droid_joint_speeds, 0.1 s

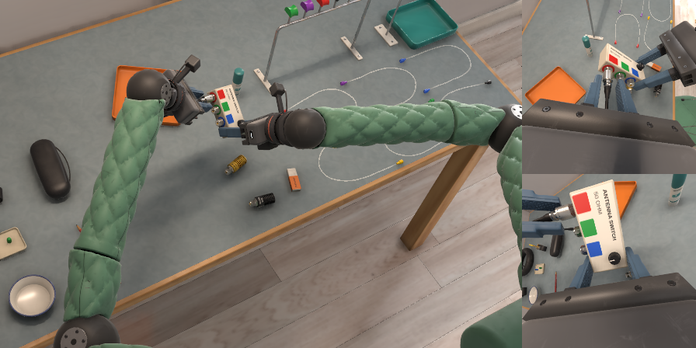R joints 77 43 -79 112 -137 63 79, 860 -75 954, 71 28 -65, 8 -95 -31, 55. L joints 73 27 -60 82 99 -69 132, 923 -22 1016, 8 -73 -68, -99 3 -15, 26. Torso joints 590. Camera 75 701 2396, 37 -43 -82, -58 -80 16

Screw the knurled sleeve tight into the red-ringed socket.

[-0.09, 0.04, 0.06, -0.01, 0.05, -0.30, 0.21, 0.59, -0.11, -0.02, 0.12, 0.00, 0.08, 0.08, -0.71, 0.76, 0.002]
